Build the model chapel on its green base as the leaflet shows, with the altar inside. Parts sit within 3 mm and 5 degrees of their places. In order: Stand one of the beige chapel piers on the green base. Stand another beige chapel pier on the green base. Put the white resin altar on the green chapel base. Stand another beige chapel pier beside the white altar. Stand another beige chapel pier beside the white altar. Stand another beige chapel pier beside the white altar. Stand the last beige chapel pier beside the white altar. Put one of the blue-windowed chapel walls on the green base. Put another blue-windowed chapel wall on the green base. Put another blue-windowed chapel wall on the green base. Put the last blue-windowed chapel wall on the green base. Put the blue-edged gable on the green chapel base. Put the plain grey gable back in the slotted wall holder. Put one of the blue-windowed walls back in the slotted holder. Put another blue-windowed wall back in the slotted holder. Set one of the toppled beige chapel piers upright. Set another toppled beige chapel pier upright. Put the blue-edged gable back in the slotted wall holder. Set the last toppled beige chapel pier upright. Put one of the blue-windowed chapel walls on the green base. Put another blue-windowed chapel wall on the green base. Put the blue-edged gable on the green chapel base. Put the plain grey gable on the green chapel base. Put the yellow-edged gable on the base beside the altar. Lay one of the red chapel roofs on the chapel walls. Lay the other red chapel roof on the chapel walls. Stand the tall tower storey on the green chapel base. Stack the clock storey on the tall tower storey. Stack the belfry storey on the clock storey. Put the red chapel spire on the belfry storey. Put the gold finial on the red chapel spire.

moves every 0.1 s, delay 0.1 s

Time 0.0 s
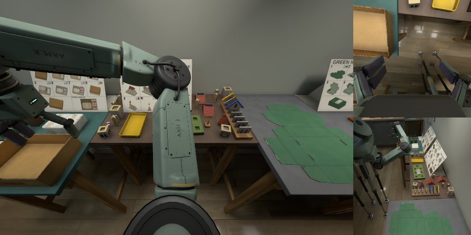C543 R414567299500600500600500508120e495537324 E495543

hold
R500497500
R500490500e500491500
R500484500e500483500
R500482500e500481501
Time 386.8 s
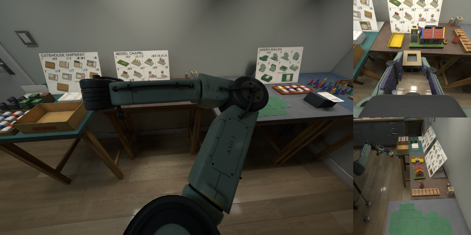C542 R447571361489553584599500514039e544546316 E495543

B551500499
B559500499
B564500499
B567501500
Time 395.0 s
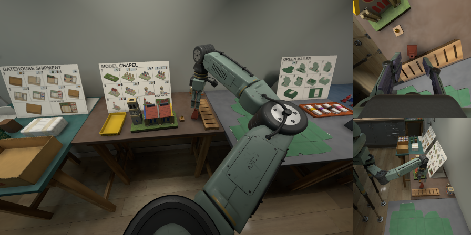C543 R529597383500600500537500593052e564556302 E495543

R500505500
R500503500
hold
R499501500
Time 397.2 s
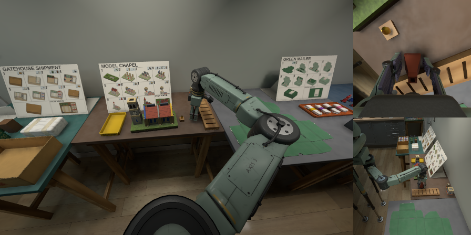C543 R529620383500600500536500593051e568567302 E495543

R500500500500500500460
R500500500500500500461
hold
hold
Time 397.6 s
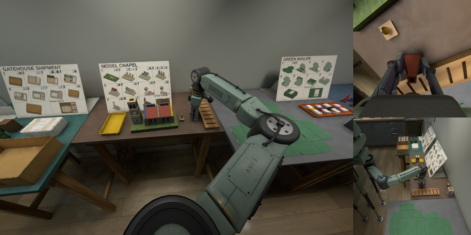C543 R529620383500600500536500593037e568567302 E495543

hold
R500495500
R500487500
R499474500
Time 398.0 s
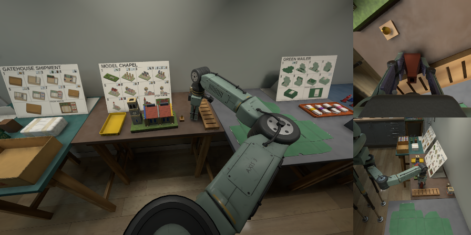C543 R529618383500600500536500593037e568567301 E495543

R497463500e493479503
R488455498500498500500e490474504
R479453496500496499500e487475506
R470454495500495499500e483476509
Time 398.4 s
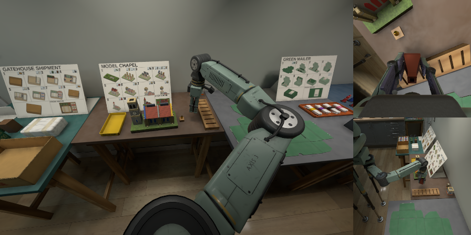C543 R525603383500600501534500594037e565560302 E495543

R465457495499494500500e481478510
R462461494499493500500e479479511
R459464493500493500500e479481511
R454471492500492500500e477484512
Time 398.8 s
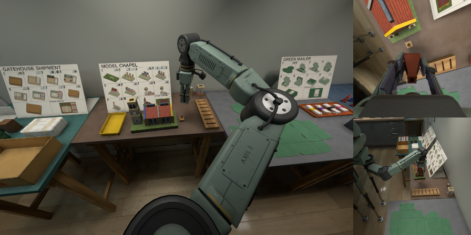C543 R511585380500600500526500597037e558550306 E495543

R450478492500491501500e475488515
R448484492500491500500e474491515
R446486492500491500500e472491515
R445487491500490500500e469491515
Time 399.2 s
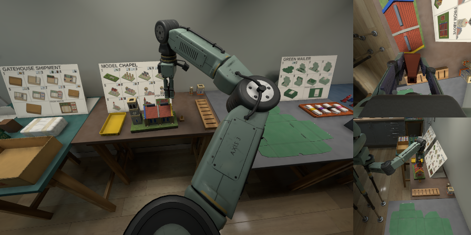C543 R490576377500600500514500599037e548544312 E495543

R447487491500490501500e468492515
R446487491500490501500e466493514
R446487491500491501500e463492514
R448488492500491500500e463493511
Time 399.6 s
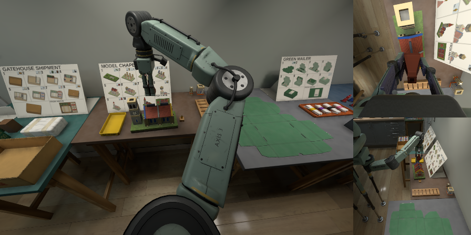C543 R468571373500600500500500600037e534541318 E495543

R451489492500491500500e463493510
R460494493500492500500e470497507
R472499495500494501500e480500505
R483504497
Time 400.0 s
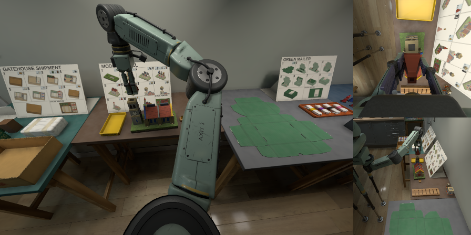C543 R449567371501600500488500599037e519538322 E495543

R490507499
R495507500
R498506500
R500504500
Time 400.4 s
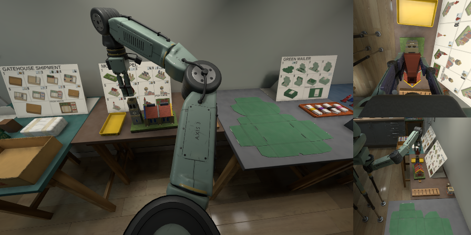C543 R445570370500600500486500599037e516539324 E495543

R500503500
hold
R500501500
hold
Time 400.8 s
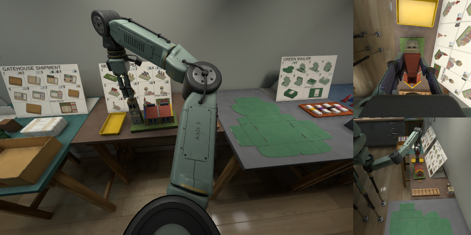C543 R445571370500600500486500599037e517540324 E495543

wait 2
R501503499
R501506499
R501509500500499500500
R500509500
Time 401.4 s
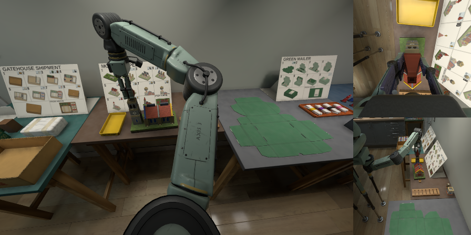C543 R445573370500600500486500599037e517541324 E495543

R500507499
R500505499
R500504500
R500505500
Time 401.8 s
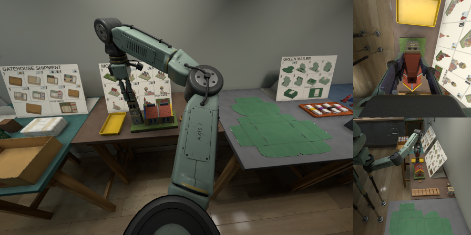C543 R445576370500600500485500599037e519543325 E495543

R500505500
R500505500
R500503500
hold
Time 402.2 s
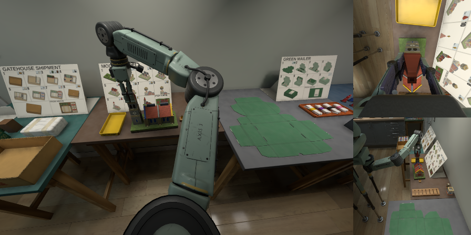C543 R445578370500600500485500599037e519544325 E495543

hold
R500500500500500500510
hold
hold
hold
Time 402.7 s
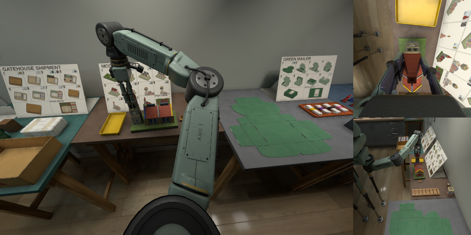C543 R445578370500600500485500599043e519544325 E495543

R500497500e500495498
R500492500
R500483500
R500474500
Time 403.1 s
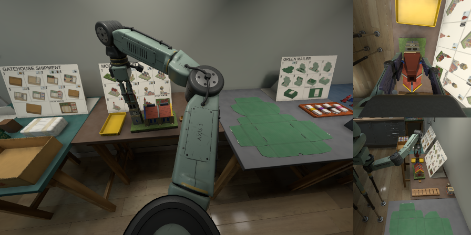C543 R445577370500600500485500599047e519542324 E495543

R500468500
R500466500e489484493
R503465500500500500479e489482492
R508461501e490482491
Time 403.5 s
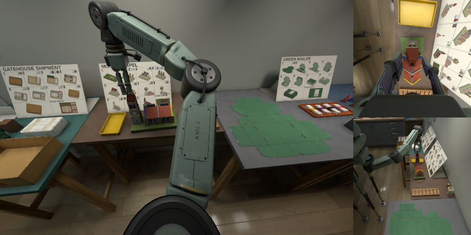C543 R445564370499600500485500599047e515537323 E495543

R519461503500501500500e497483490
R534467505e510481486
R546480507501501500500e524486485
R550497507500501500500e532496488
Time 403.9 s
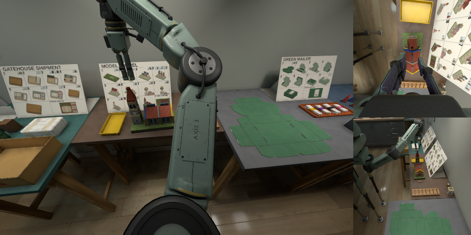C543 R453549371499600500486500599026e514530318 E495543

R549515507500501499500e538507492
R545529507500501499500e541514494
R541537506500501500500e541518495
R540540506499501500500e539519493
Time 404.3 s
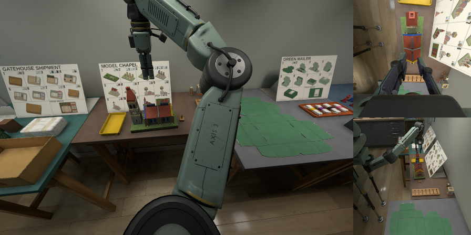C543 R473553373500600500488500599026e529531314 E495543

R539539506500501500500
R539539505500501500500
R539538505500501500500
R540539506e529521490
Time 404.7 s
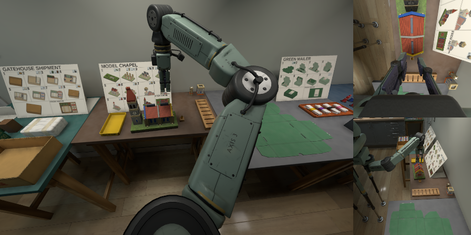C543 R489570376499600500489500599026e545540311 E495543

R538541506500501499500e526519489
R534543505500502499500e524520489
R525545503e520523493
R514546502e515524497
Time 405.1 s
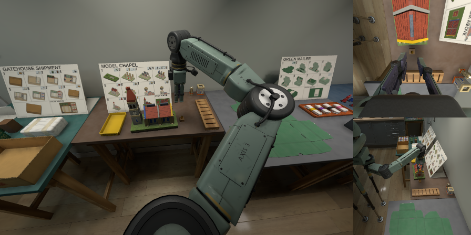C543 R503584378500600500490500600026e556549307 E495543

R504541501e510521499
R501529500e505513500
R500519500e503508500
R500512499
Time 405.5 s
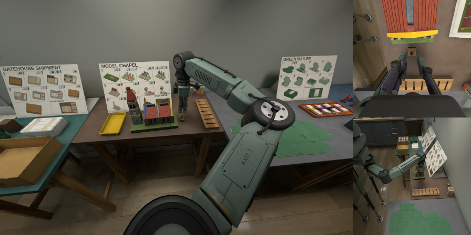C543 R508603378500600500491500600026e561557306 E495543

R500507500
R500504500
R500503500
hold
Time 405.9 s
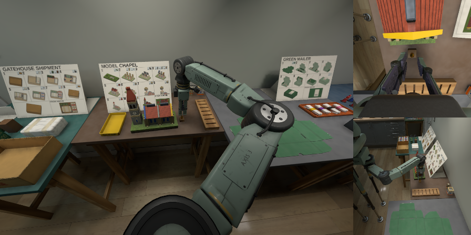C543 R508607378500600500491500600026e561559306 E495543

hold
hold
R500504500
R501509500
R501516500
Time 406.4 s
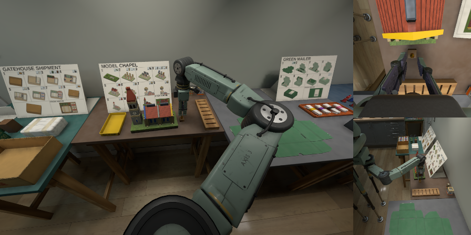C543 R509608378500600500491500600026e562559306 E495543

R501521500500499500500
R500520501e502508500
R500515501e501504500
R500507500
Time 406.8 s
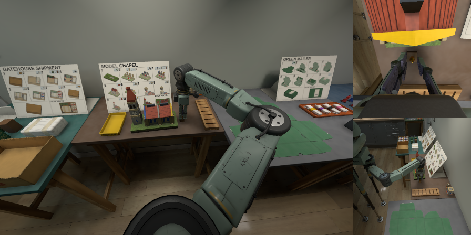C543 R509615378500600500490500600026e563563306 E495543

R500504499
hold
hold
R500500501500500500474
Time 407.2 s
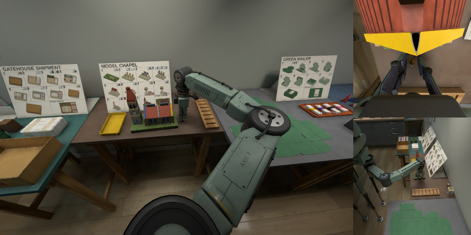C543 R509618378500600500490500600026e563564306 E495543

hold
R500500500
hold
hold
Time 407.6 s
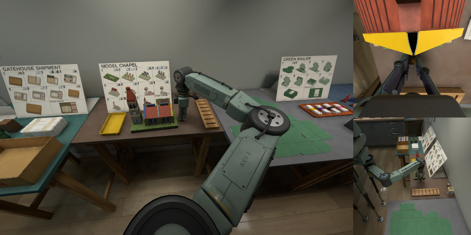C543 R509618379500600500490500600012e563564306 E495543

hold
hold
hold
R500495500
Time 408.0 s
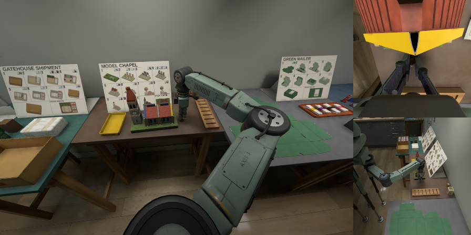C543 R509618378500600500490500600010e563564306 E495543

R500489500
R500481500
R500473500
R499460500e494481500
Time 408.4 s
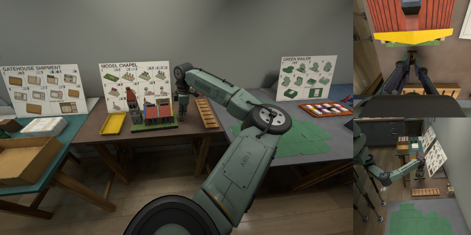C543 R509612378500600500490500600010e562562306 E495543

R497450500e490473500
R493445499e487471501
R488444498e483471503
R483445497e480473505
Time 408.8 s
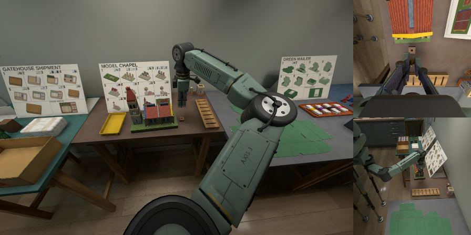C543 R507591378500600500490500600010e559552306 E495543

R477449497e477475507
R466456495500499500500e473477510
R456466494e469480512
R448472493500499500500e466483513
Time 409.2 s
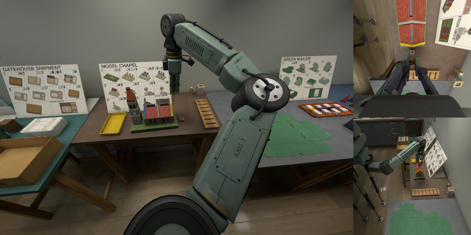C543 R496571377500600500490500599010e550542309 E495543

R447474493500499500500e464484513
R447475492e462485513
R448476493500499500500e461486510
R447478493e458487510
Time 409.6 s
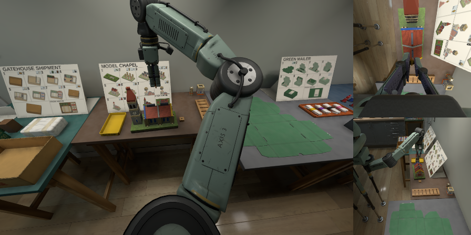C543 R474560374500600500489500599010e535535314 E495543

R447481493500499500500e458490508
R454489494e464495507
R462494495500499501500e471496505
R475497496
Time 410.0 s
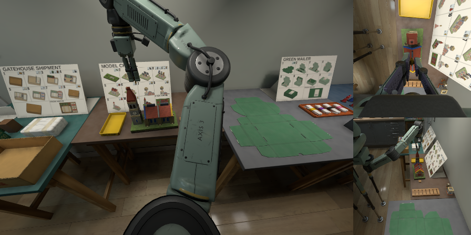C543 R453554371501600500487500599010e517531318 E495543

R483498497
R489500498500499500500
R492501499
R496501500
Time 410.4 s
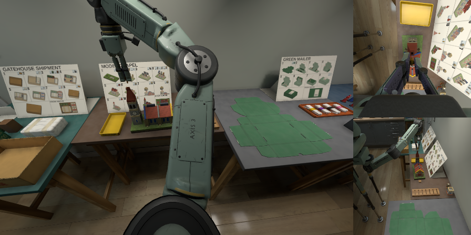C543 R446553370500600500486500599010e511530319 E495543

R498501500
R499502500
hold
hold
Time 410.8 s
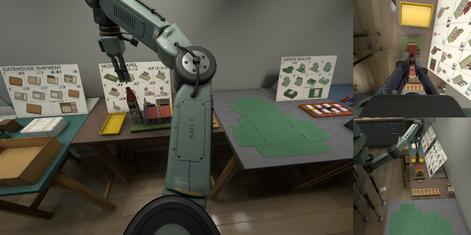C543 R446554370500600500486500599010e510531320 E495543

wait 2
R499503500
R499507500501500500500
R500509500
R500509500
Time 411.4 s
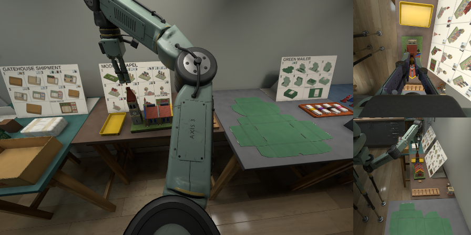C543 R445556370500600500486500599010e511531320 E495543

R500508500500500501500
R500506500
R501505500
R500505500
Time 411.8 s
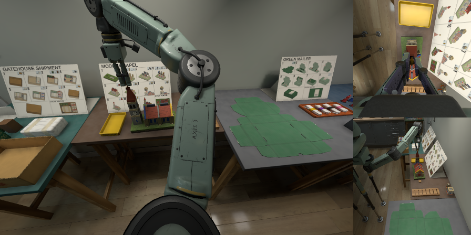C543 R445559370499600501486499599010e513533320 E495543

R500506500
R500506500
R500504500
Re500497498
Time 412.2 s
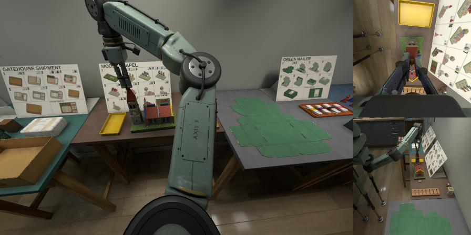C543 R445561370499600501486499599010e514534321 E495543

hold
hold
R500500501500500500514
hold
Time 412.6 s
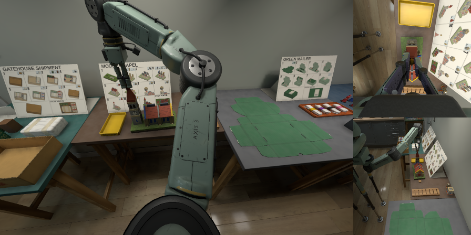C543 R445561370499600501486499599010e514533320 E495543

R500500500
hold
hold
hold
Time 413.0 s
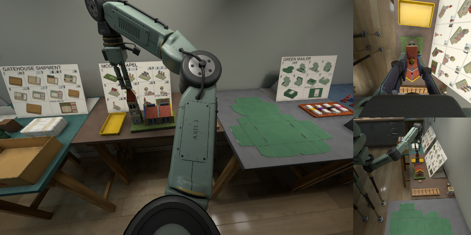C543 R445561370499600501486499599024e514533320 E495543

hold
R500495500
R500489500
R500482500
R502479500
R512482501
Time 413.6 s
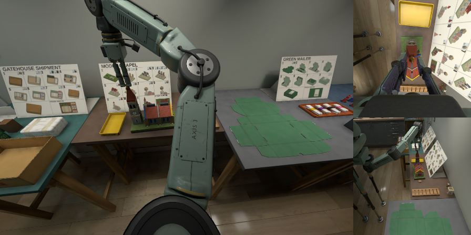C543 R445557370499600500486500599024e512532320 E495543

R525489502500500500540e515494493
R540497502500500500540e530497491
R548503500500500500540e540501490
R553507499500500500540e544505489
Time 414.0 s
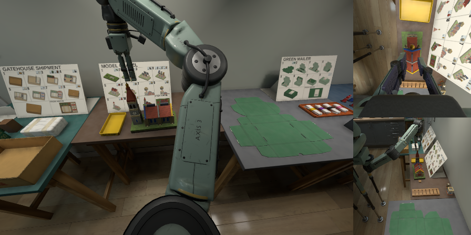C543 R455552370499600501486499599030e517529317 E495543

R553509499e543506487
R554510499e540507486
R552509499e537508486
R552509499e535509485
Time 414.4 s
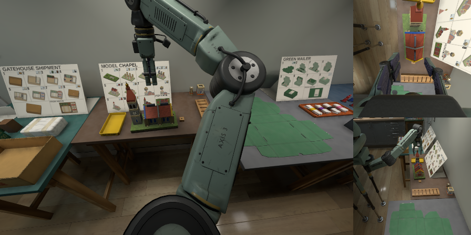C543 R476555370499600501486499599064e536532312 E495543

R549508499e530508486
R540507499e523507488
R530505500e516504490
R517503500
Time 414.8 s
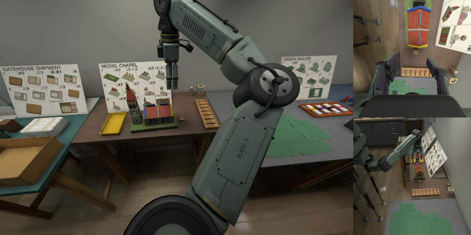C543 R496559369499600501486499599070e549536305 E495543

R510502500
R504501500
R502500500
R501500500
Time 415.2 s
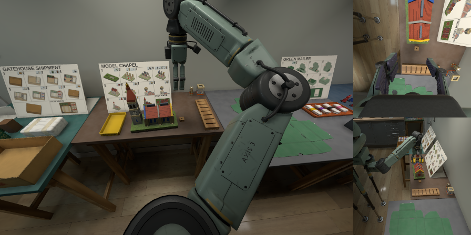C543 R502560369499600501486499599070e552536304 E495543

hold
hold
hold
hold
